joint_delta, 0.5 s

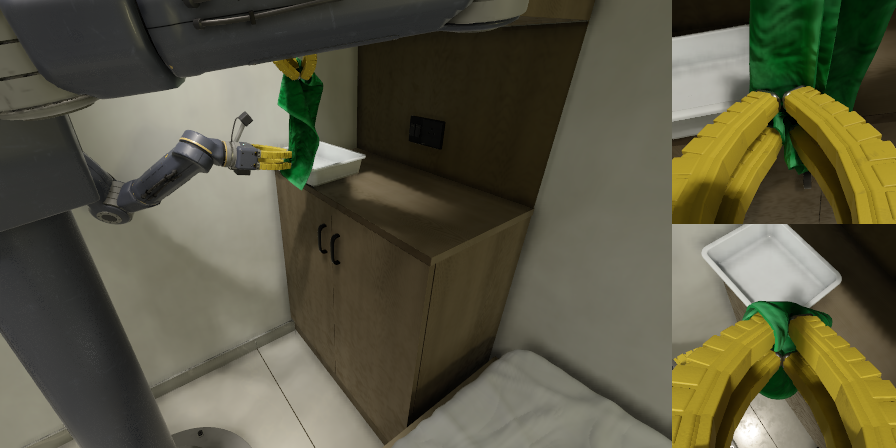R joints 99 47 -85 134 80 -80 -92, 571 -102 1217, 68 40 -61, 50 -87 0, 0. L joints 26 16 -56 125 4 -79 -112, 569 -38 997, 90 -36 -24, -37 -93 0, 2. Camera -66 -660 1260, 71 52 -47, 58 -81 -2

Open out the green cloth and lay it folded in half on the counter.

R500500500500500500500501 L500500500500500500500498
